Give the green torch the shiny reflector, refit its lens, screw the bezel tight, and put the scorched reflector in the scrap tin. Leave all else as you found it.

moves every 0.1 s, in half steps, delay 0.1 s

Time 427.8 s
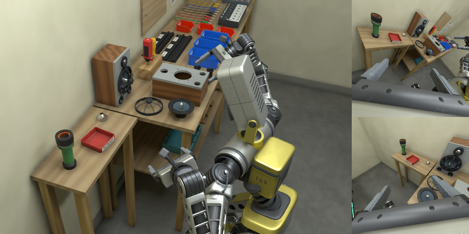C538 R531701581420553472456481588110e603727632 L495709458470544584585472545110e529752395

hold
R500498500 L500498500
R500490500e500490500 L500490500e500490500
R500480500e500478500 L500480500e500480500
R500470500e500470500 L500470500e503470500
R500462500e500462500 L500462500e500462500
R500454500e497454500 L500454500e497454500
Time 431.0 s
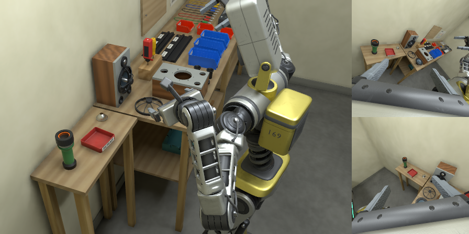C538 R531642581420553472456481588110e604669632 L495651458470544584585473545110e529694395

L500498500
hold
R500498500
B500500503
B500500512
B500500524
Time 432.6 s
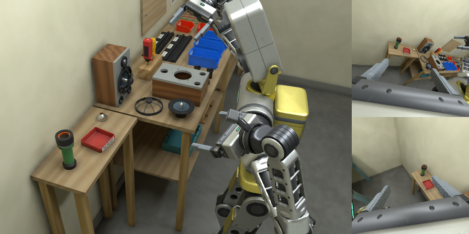C538 R504642552439553441424481562110e550669629 L523651425438544565559473576110e580694382

L500500500 B500500570
R501500501 B500500563
B500500555
B500500547
L499500501 B500500537
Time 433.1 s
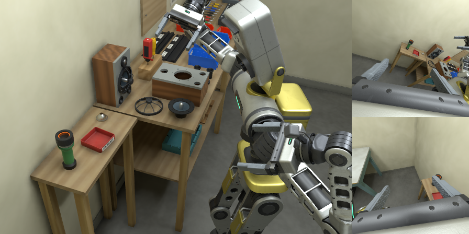C538 R495642531456553428411481541110e520669616 L545651412424544547538472588110e611694385

B500500525
B500500513
R500500503 L499500501 B503500504
B513500500
B528500499
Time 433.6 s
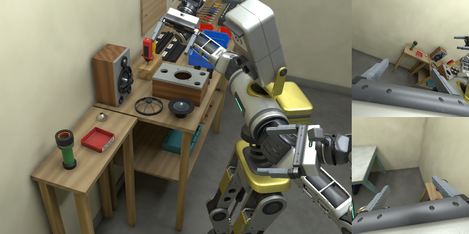C538 R494642523462553424408481533110e511669611 L553651410420544540531473591110e621694388

B542500500
B552500500
B558500500
R500500500 B561500500
B559500500
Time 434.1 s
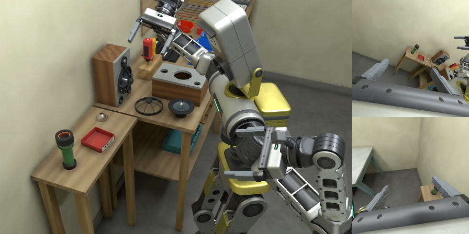C538 R471642520462553424408481533110e489669607 L530651406420544540531473591110e598694384

B554500500
B545500500
L503498500 B533500500
B519500500
B506500497
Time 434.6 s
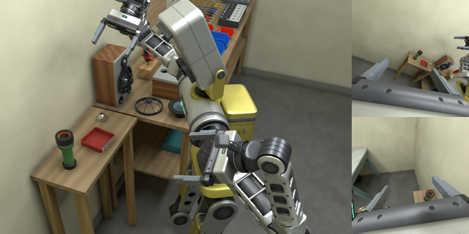C538 R444643516462553424408481533110e462669603 L502651402420545541531472591110e571694380

B500500486
B499500468
B500500451
R497502503 B500500441
L499500501 B500500438
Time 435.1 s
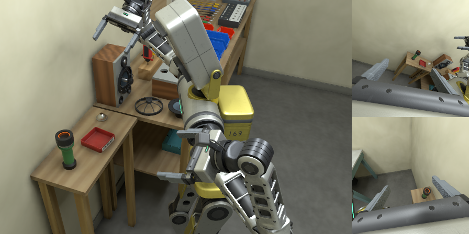C538 R445642523455553428411481541110e470669609 L493650405424544547538472588110e559694377

B500500442
B501500453
B501500470
R499500499 B500500488
L503500497
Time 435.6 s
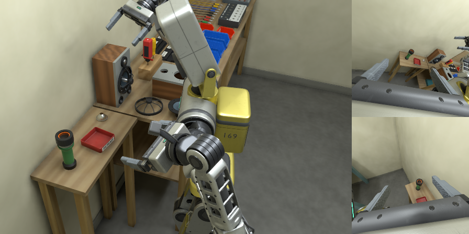C538 R451642540443553438420481557110e492669619 L476650414434544561554473579110e536694375

hold
hold
hold
hold
R499502499501502499474 L499502501500502500466
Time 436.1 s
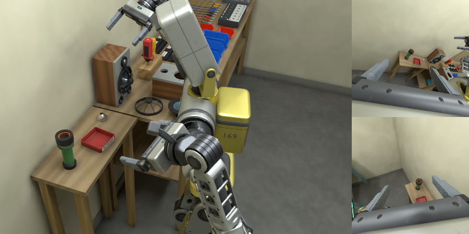C538 R451642540442553438420481557110e492669619 L476651414434544561555473579110e536694375

R483518491506508489500 L488506511501508504500
R465536483511516476500 L475514523501516507500
R445556472514520471500 L453528538501520510500
R432570464516522470500 L435540551501522510500
R429580464514522471500 L427546559501522510500
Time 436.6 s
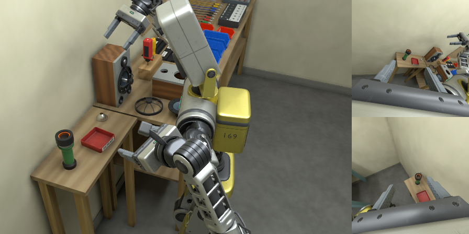C538 R444649537445565447424488564084e486666614 L471654419439541567563475573076e535696375

R432582464514520471500 L424550562504522510500
R434584466514520471500 L426552562504522510500
R436584466515520472500 L428556560501522510500
R441588468514520474500 L431558561501522510500
R443590468511518476500 L432560562502520511500e455484489
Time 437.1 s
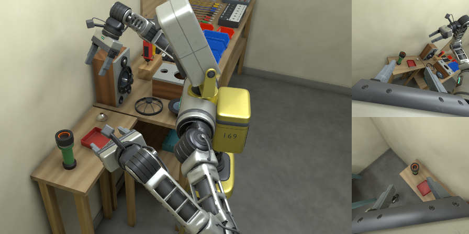C538 R426672527458585468436497577084e471665601 L451667435451535580579480557076e530695373

R446590471511516479500 L435562562502520511500e445480490
R447592472511516479500 L436564561501522510500e432476491
R450594472511516479500 L438568559501522510500
R453596472511514479500 L438570559501520510500
R454598474509514481500 L441572560502518509500
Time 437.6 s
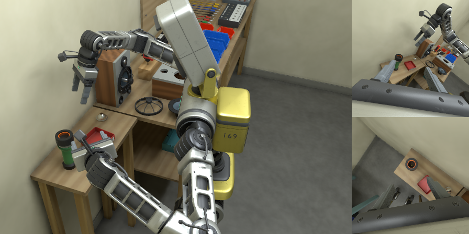C538 R411697519474595483449501586084e461671586 L434684452465529589591487539076e514689371

R456598475509516481500 L443574560501514507500
R459596475511516479500 L445576558500510506500
R463590477511514479500 L446580557501508504500
R471568483509514481500 L448582556501506504500
R482542489509514483500 L451582556500506503500
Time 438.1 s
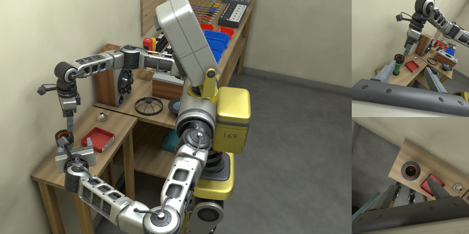C538 R400723512492600495462501592084e454680566 L419704468476526593596493527076e490681374

R493518495505508490500 L455582557500506503500
L456586556500506503500
R499500501500500500500 L459588556500506503500
L461588555501506504500e432544556
L465588554501508504500e439550561
